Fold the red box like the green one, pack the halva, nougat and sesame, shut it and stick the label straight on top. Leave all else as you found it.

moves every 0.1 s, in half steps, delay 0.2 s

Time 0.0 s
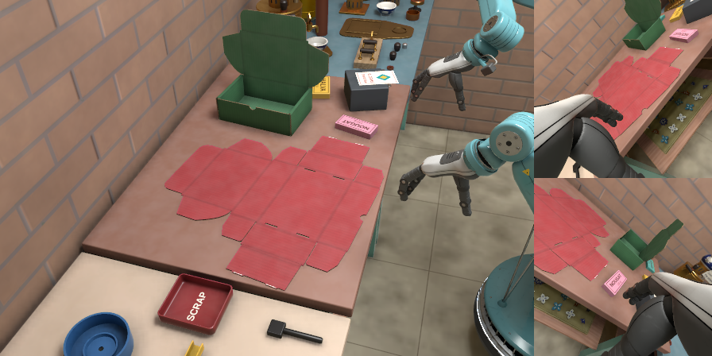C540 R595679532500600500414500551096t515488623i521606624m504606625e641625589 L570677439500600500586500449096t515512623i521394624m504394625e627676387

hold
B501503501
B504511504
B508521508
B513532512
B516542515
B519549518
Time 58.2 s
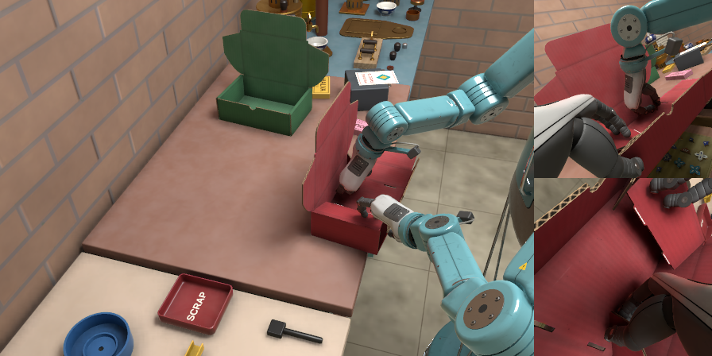C540 R538710493502579561434547441003t518531626i520546621m505552623e613667513 L547699446497588547564538433038t516478624i521434624m504414625e560639340

L498516501t499503501i500499501
L498516501m499506499
L497514499m499505500
L497510499t499501500
Li500500501
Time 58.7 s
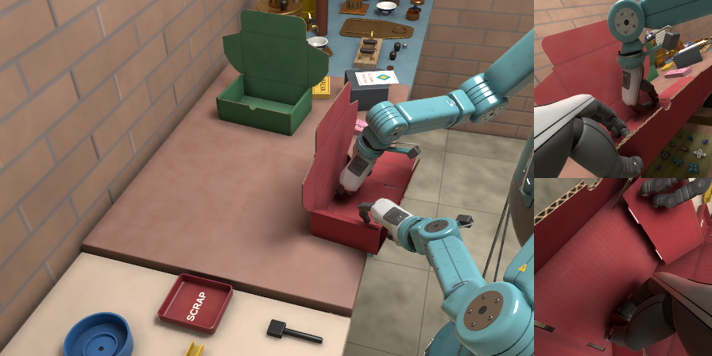C540 R538710493502579561434547441003t518531626i520546621m505552623e613667513 L547701446497588547564538433035t516478624i521435624m505421625e560640340

Lt499501500
hold
hold
L497510499
L499508498500496500500t500501500i500499500
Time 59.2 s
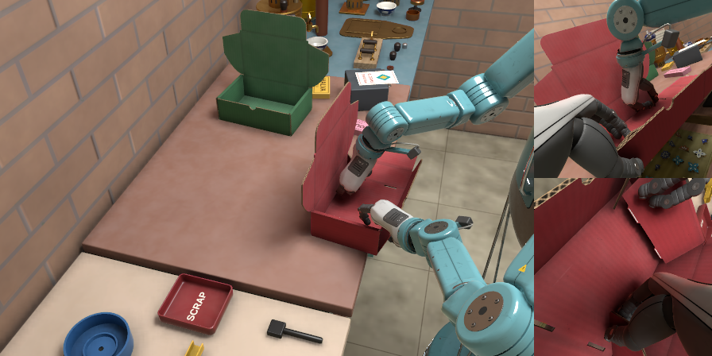C540 R538710493502579561434547441003t518531626i520546621m505552623e613667513 L547702446497588547564538433036t515480624i521435625m504422626e560641341

L505494497498488504500t500507501i500490501m500497500
L509480495495480508500t500514501i500478501m500489500
L510474494495476510500t500517500i500475500m500486500
L508476490495474510500i500483499m499488499
L503478489495476510500m499493499
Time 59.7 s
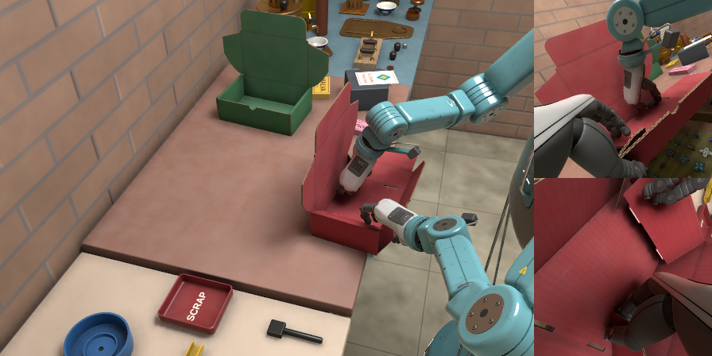C540 R538710493502579561434547441003t518531626i520546621m505552623e613667513 L548700446491589545568539437050t515487625i521425627m505418626e561642340

L497480488495476510500m499496499
L493484488495476510500
L490490487495476510500
L486494485495476510500m500502501
L485496488495480508500m500503501
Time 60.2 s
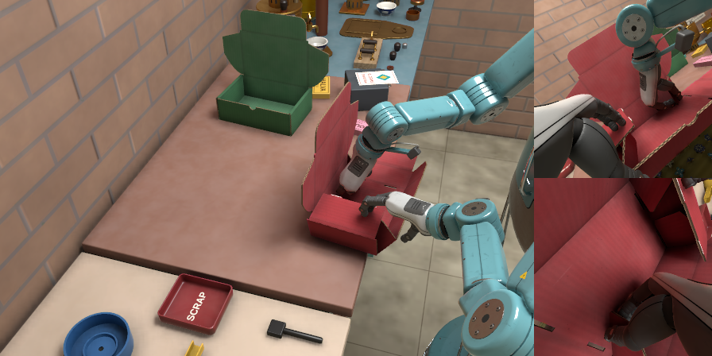C540 R538710493502579561434547441003t518531626i520546621m505552623e613667513 L548694442473589537576543451078t515499624i521408626m504404625e564646342

L489498493498488504500
hold
L498502501
hold
hold
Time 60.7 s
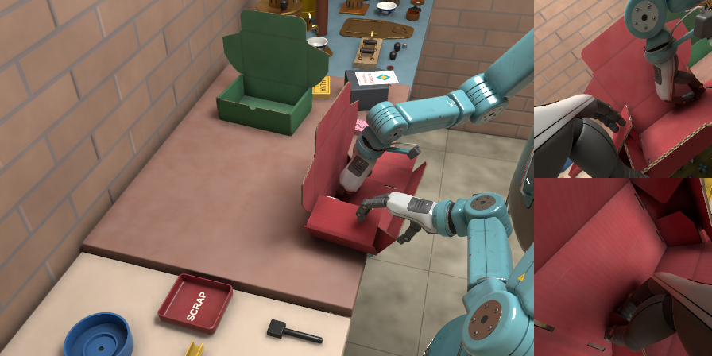C540 R538710493502579561434547441003t518531626i520546621m505552623e613667513 L546693439464588531579546461076t515499624i521408626m504407626e565650344

L488502507498500501500
L474502516497498502500
L465502519497496502500
L465502519498494501500t500499500
L475510513i500500499
L488522507t500498500
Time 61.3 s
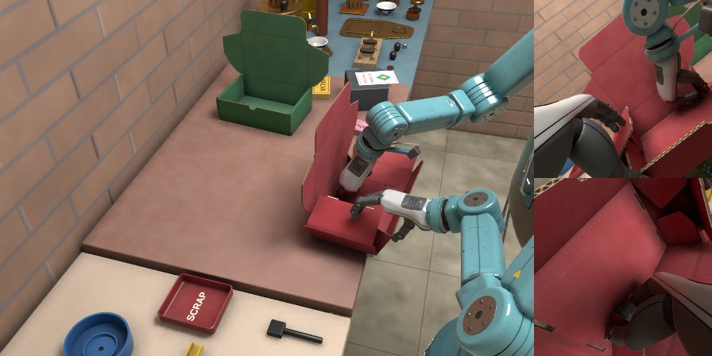C540 R538710493502579561434547441003t518531626i520546621m505552623e613667513 L543693441462588529579547461077t515500624i521408626m504407626e563650347

L495530503
L497532502t500497500
L496522500i500500501
L497516499m500501500
hold
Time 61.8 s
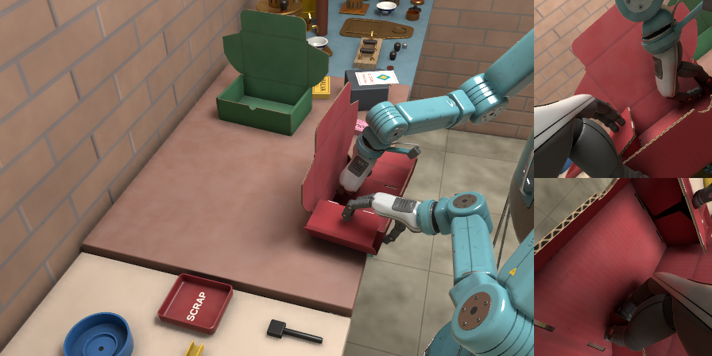C540 R538710493502579561434547441003t518531626i520546621m505552623e613667513 L539697443461588528580548463077t515499624i521407624m504407625e564652350

Lt500499501m500503500
Li500503501m500504500
hold
L496518500t501500500m500502500
L496520500t500495500i499505500m500502500
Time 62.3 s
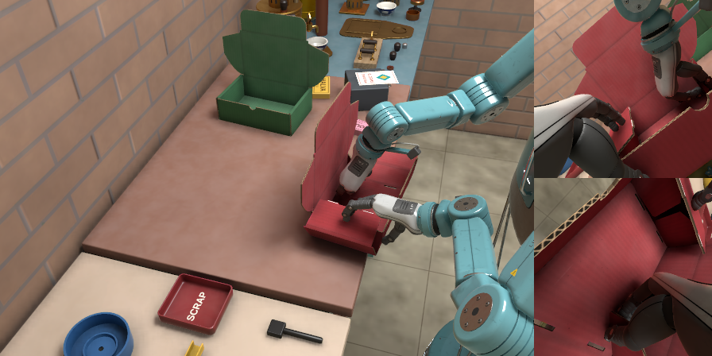C540 R538710493502579561434547441003t518531626i520546621m505552623e613667513 L539697443460587529579549463077t515498625i521406625m504406625e564652349

L496522498t500494500m500503500
hold
Lt500495500i499507501m500504501
Lt500495500m500505501
hold
Lt500497501i499506501
Rt499518494m500501500 Lt500499500i500505500m500504500
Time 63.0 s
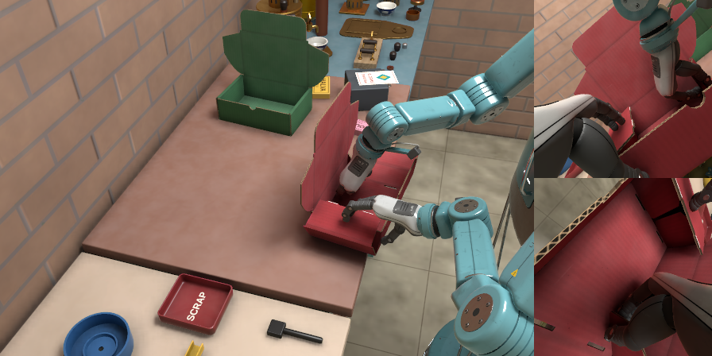C540 R538710493502579561434547441003t518531626i520546621m505552623e613667513 L539698443459587529579550463075t515496625i522406625m504404625e564653349

R510524505500502496500t499507498 L495520499t500499500
R510516505497504502500t500499500i500501500 L495522499t500497500i499506501
R510508505494504506500 L497522499t500497500
R508502505495504508500t500499500i500503501m500502501 L499522498t501498500i499506501m499505501
R505494504495504510500t500499500i500504501m500503500 Lt501500500i499506501
R501486502493504511500t499497499i500507501m500506500 L501524497m500505501
R505462501485500509500t498493499i500517503m500513501e516500526 L501524497t501501500i500506501
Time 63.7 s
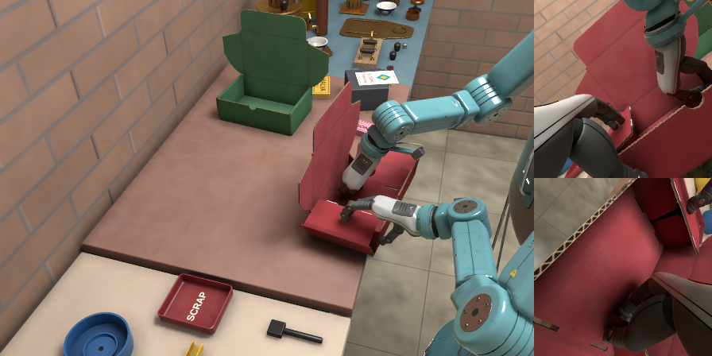C540 R540710493499581558430541442007t519528626i520547620m505553623e616669514 L539698444459586530578550463076t514495625i522404625m505403624e564653350

R513432502475496506500t497488498i501522504m500518502e513494541
R518416506468492505500t497484498i501523503m500519502e514488550
R521416511465492505500t498491500e516486553 Lt500503500i499505501
R534438536464492503500t499497500i501508500 L501524497i499506501m499507501
R538468554469492503500t500502501 Lm499508501
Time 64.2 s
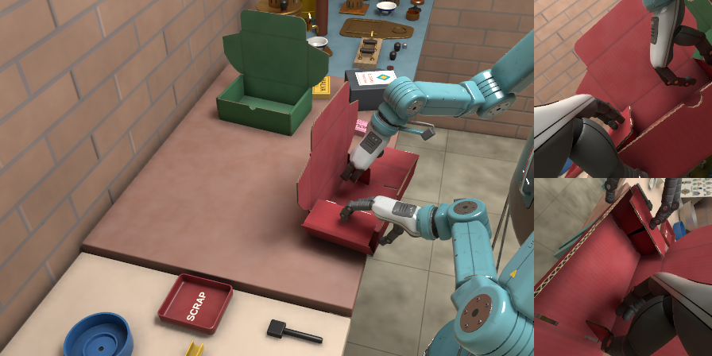C540 R542698493491589544428525435040t516516624i520571625m505573625e621668522 L539698444458586530578551464078t515496625i522403625m505402624e565653350

R525492541482496502500t500502500 Li499508501m499510501
Ri500501501m499501500 L501524497i499509501m500511501
Li499510501m500512501
R498502501500500500500 Li499511502m500513502
R500502504498500501500 Lm500514502
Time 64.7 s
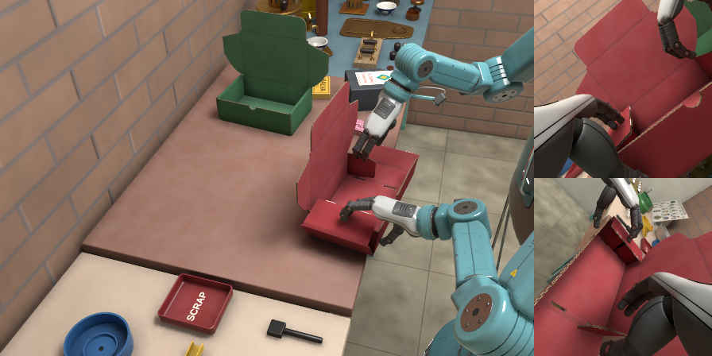C540 R549689500487596524431508428050t515514624i521579625m504579625e630666533 L539699444458586530578551464081t515498625i521403624m504402624e565653350

R500502504498500504500 Li499511501m500515501
R500502504496500505500 Li499512501
R505504511493498504500 Lm500515500
R522504540484494505500 Li499512501m500516500
R538504570473492505500
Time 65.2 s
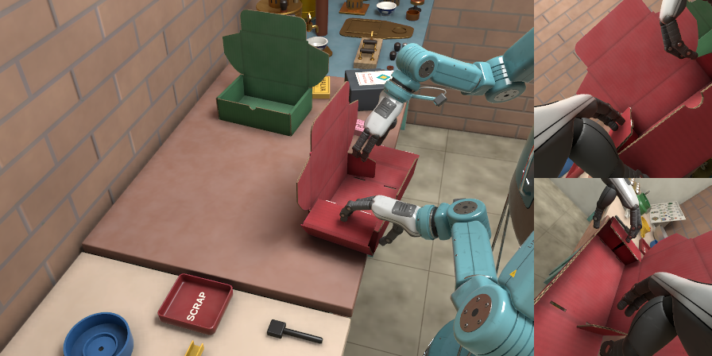C540 R549689500485596522430506428050t515514624i521579626m504580625e632667534 L538698444458585530578551464078t515498625i521406625m504404625e565653350

R541516583465492505500 L504528495m500517500
R528532577465492505500 Li499512501m500517500
R498560555465490505500e526500500 L504526495m500518500
R475576527468492505500 Li500512501
R481556481479494504500 Li500512501
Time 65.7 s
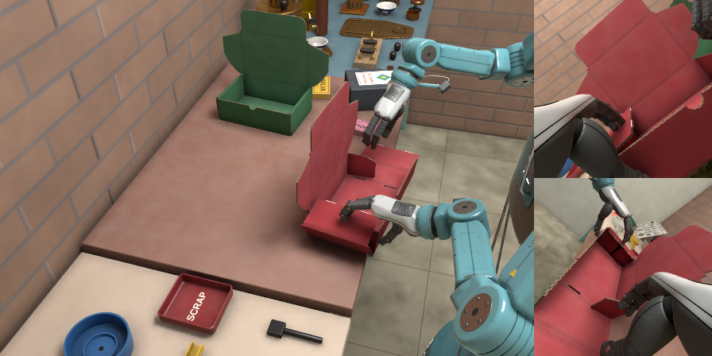C540 R557692513480598502435488425050t515514624i521579626m504580625e649662544 L538698444457585530578552464078t515498625i521406625m504405625e565653350

R499522449 Lm500518499
R501504429
R487502428 L506526494
R468502435 Lm501518499
R454500451m501500500 Lm501519499
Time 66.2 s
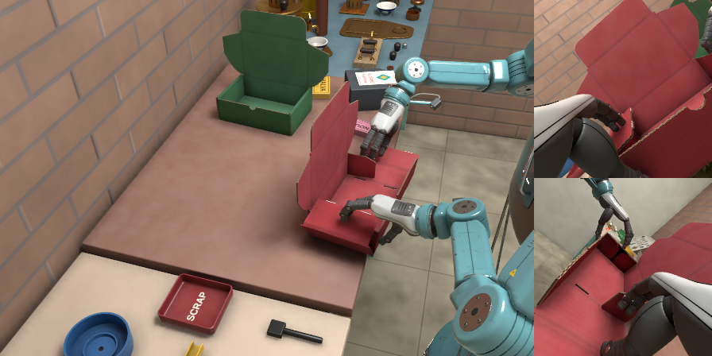C540 R555703509477596483439472426050t515514624i521579626m504579625e648666538 L538698444457585530578552464077t515499624i521408626m504406625e564653350

R444500466 Li499511500
R445500480
R464500491 Lt500499500
R490500499
R524502509 Lt500498500
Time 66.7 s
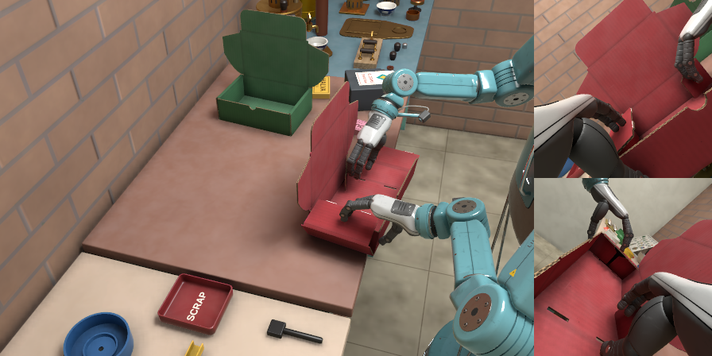C540 R545703498477596483439472425050t515514624i521579626m505579625e637669532 L538698444458585530578551464077t515500624i521409625m504407625e564653350

R548502517m499501500
R554502528 Li499509501m500519498
R545500536 L506526494t500498500
R531500540
R520502537 L506526494t500497500
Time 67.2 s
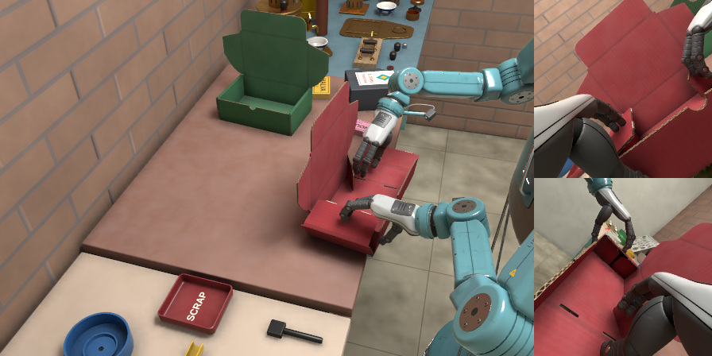C540 R550703500477596483439472425050t515514624i521579626m504580625e643668534 L538698444458585530578551464076t515500624i521409625m504407625e564653350

R509502523
R502502511 Li499508500
hold
hold
hold
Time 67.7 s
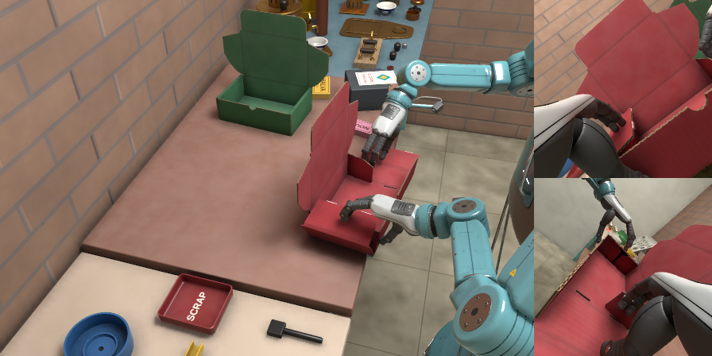C540 R555703507477596483439472425050t515514624i521579626m504580625e649666538 L538698444458586530578551464076t515499624i521409626m504407625e564653350

Lt500496501i499507501
hold
R497502499
hold
R497502499
Li499506500
hold
Lt499496500i499506501
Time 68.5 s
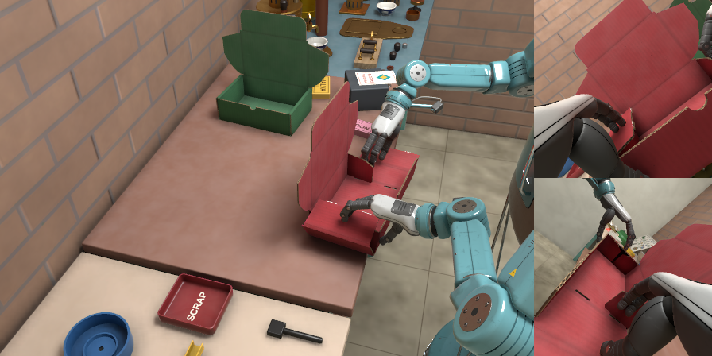C540 R555703508477596483439472425050t515514624i521579626m504580625e649666538 L538698444458586530578551464076t515499625i521409626m504407625e564653350

R521502508t500494500i500505500m500505500
R561502526t500489500i500511500m500511500
R593504541500502500500e597478520
R605504546e608468519 Li499506500
R606504539e605460515
R606502527e603454507 Lt500496500i499505500
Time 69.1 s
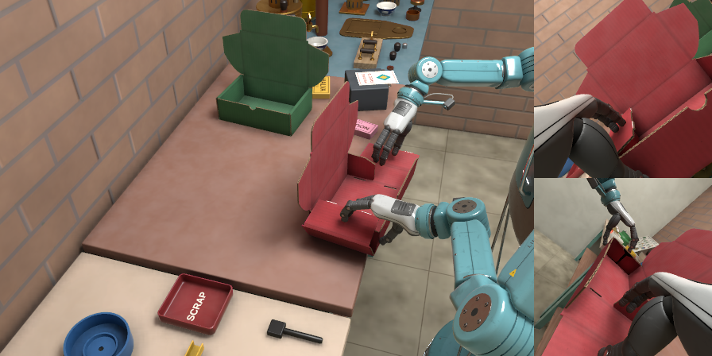C540 R563703511477596483439473426065t515507624i521587626m504587625e660664541 L538698444458586530578551464076t515499624i521408626m504407625e564653350

R603502500 Lm500519498
R594502466
R550502439501502497500 Li500505501
R481502427 Lm501520499
R428502451
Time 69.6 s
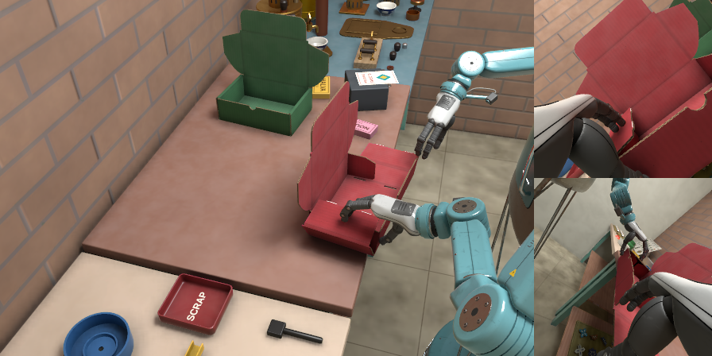C540 R593704515477596483439472426072t515504624i521590626m504590625e686653541 L538698444458586530578551464076t515499624i521408625m504407625e564653350

R407500494e415548498
R408500514e412540502
R411500503e415536496 Li499505500
R421502478 L505526497
R436500457m500501500 Lt498497501
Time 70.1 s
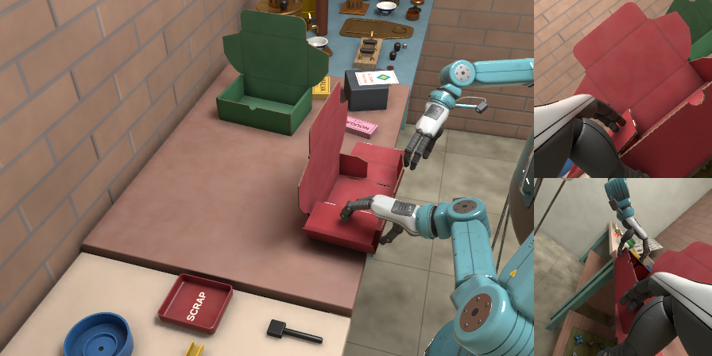C540 R579704507478596484438473427071t515503624i521590626m504590625e673662538 L538698444458586530578551464075t516498624i521408626m504407625e564653350

R457500444 Lt499501500
R474500438 Lt500503500i500503500
R490500438
R506500440 Lt500503500m500517500
R512502455 Lt499503500i500502501
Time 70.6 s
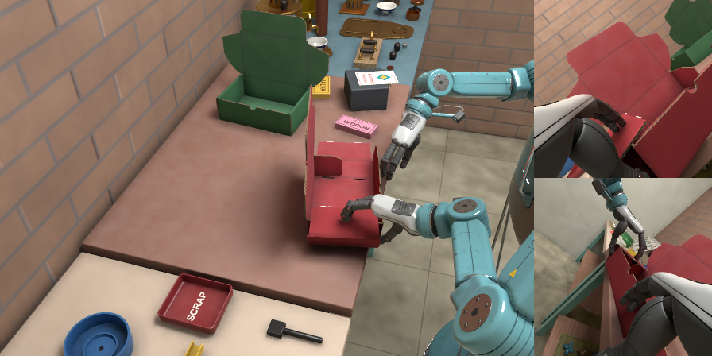C540 R565704498478596484438473426072t515503624i521590626m504589625e658669533 L538697444457586530578551464071t515496625i521409625m504409625e564653350

R508502479
R496502509 L505526497i500502500m500516500
R486502539 Lt500499500i500502500
R486500558
R495500561e504486526 Li500501500
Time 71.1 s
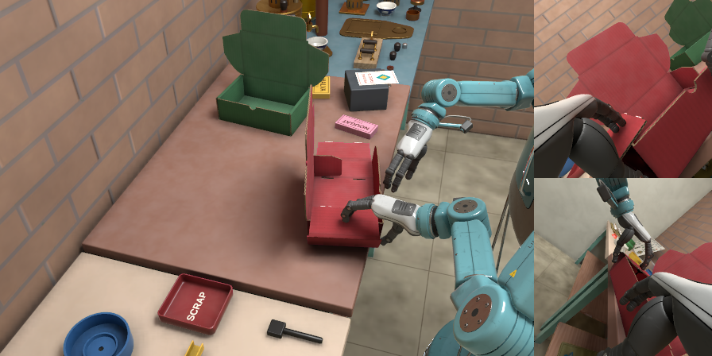C540 R566704488478596484438473427072t515503624i521590626m504590625e659671529 L538697444458586530578551464076t515500625i521409626m504409625e564653350

R507500554 Lm500516500
R515502544
R516502530 Lm500515500
R508502514500500500500
hold
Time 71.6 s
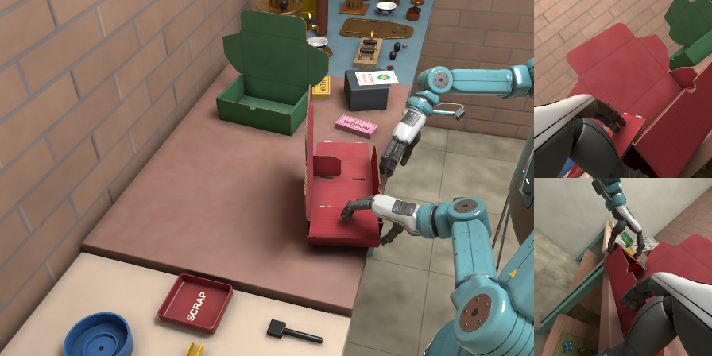C540 R566704501477596484438473427072t515503624i521590626m504590625e660667536 L538698444458586530578551464075t515499625i521408625m504408625e564653350

hold
R497464499504502495500t500504500i500499500m500497500 Li500501500m499515501
R493428500509502488500t500509500i500493500m500492500
R471420499512504481500t500506500i500490500m500489500
R447442497514504477500t500505500i500491500m500495500 Lm500515500
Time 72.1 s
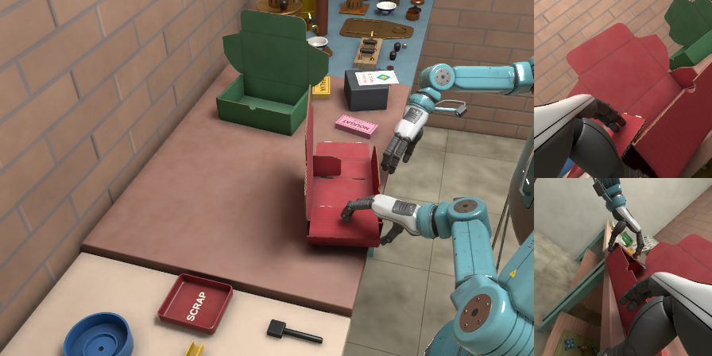C540 R568704503478596484438473427072t515503624i521590626m504590625e661666537 L538698444458586530578551464075t515499625i521408625m504408625e564653350

R428476497516504476500t500504500i500496500m500496500
R423510498514504477500t500503500i500500499m500499500 L501526497494500490500
R448546499511504484500t500508499i500497499m500496499
R480568498506502491500t500501500i500499500m500499500
R511554491503502498500t500505500i500495500m500498500 Lm500514500
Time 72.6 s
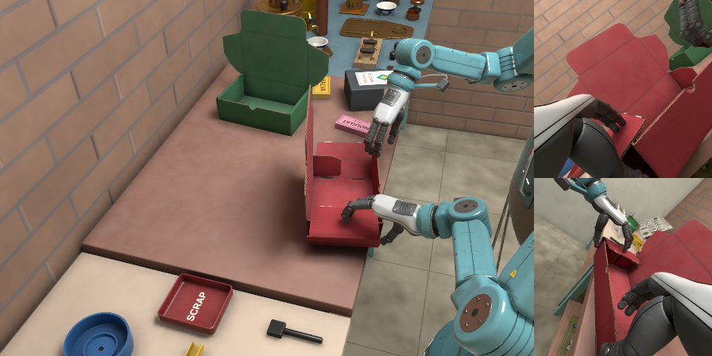C540 R555691503496600497432495427052t515513624i521580626m504580625e637664540 L539698444457586529578551464075t515499625i521408625m504408625e564653350

R527524483500504500500t500498500i500501500m500501500e532514487
R535504481t500498500m500501500e537512491
R537502480500504500500
R537502480500504500500 L502524496
R536500478500504500500
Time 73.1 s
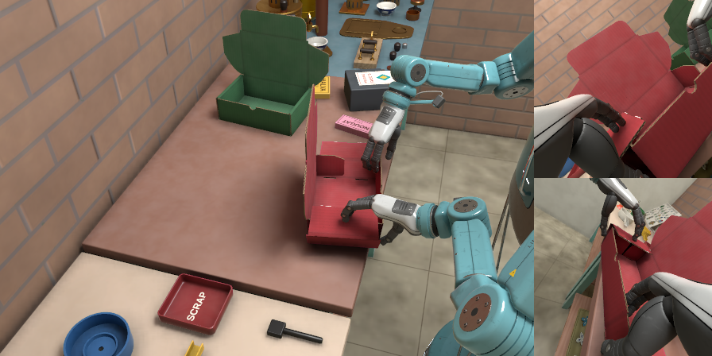C540 R557700501500600500430500429047t515516624i521578625m504579625e640667536 L538698444457586529578551464075t515499625i521408625m504408625e564653350

R536500478500504500500 Li500500501
R532502480
R522502489499502498500
hold
Li501501500
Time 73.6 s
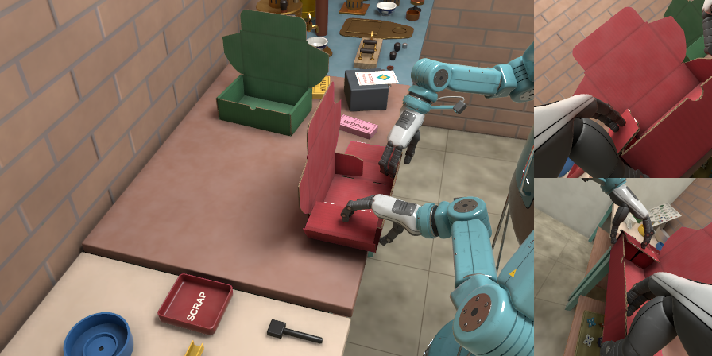C540 R567700495500600500427500432051t515514624i521581625m504579625e648668535 L539698444458586529578551463076t515499625i521408626m504407626e564653350

hold
Ri500497500
Ri500497501 L502526496i500501500
Ri500496501 L502532496i500501499
L502534496m499516499
Ri500496500 L502536496
hold
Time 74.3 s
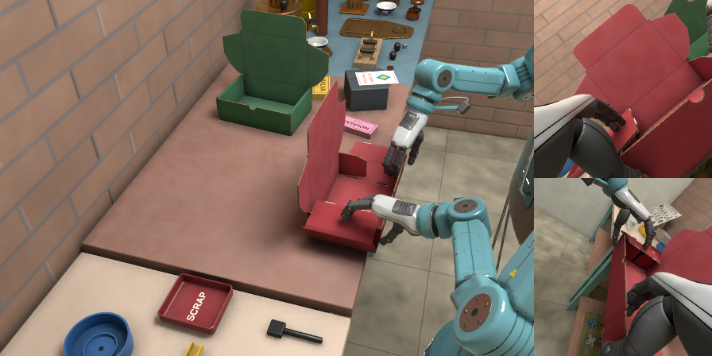C540 R568700495500600500427500432051t515514624i521581626m504579625e649668535 L539698444458586529578551463076t515499625i521408626m505407625e564653350

Lm499517500
Ri501496499 Li500502501m499518500
hold
Lm499519500
R497502499500498500500 L501534495i500503501
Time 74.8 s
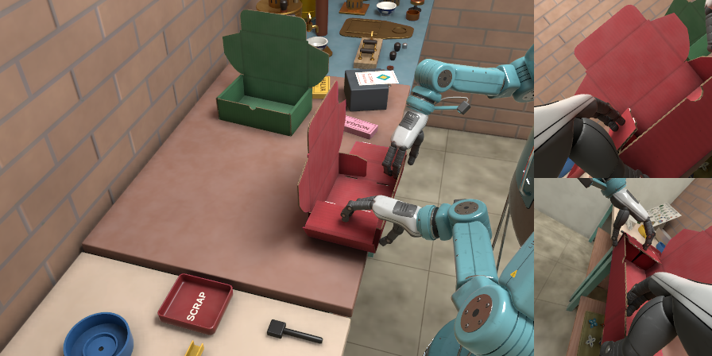C540 R568700495500600500427500432051t515514624i521580626m504579625e649668535 L539698444457585530577552464077t515499625i521407624m504406624e565654350

R494502501500484500500 L501536495
R489500505500468500500 Lm499520501
R486500508500460500500 L501538495
R485500507500460500500 Li501504501
R484502505500460500500 Lm499522500
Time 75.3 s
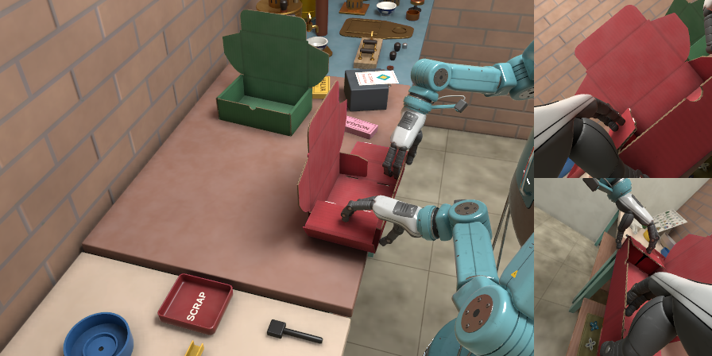C540 R567700495500600500435500424050t515514624i521579625m504579625e647667537 L539698444456585530577553464078t515499625i521406625m504405625e565654350

R483502506500458500500i500498499 Li501505501
R484502505499458498500 Li500506501m499523500
R482502504500462500500t498500501i499500500
R471500499500476500500 Lm499524499
R457500491 Li501506500
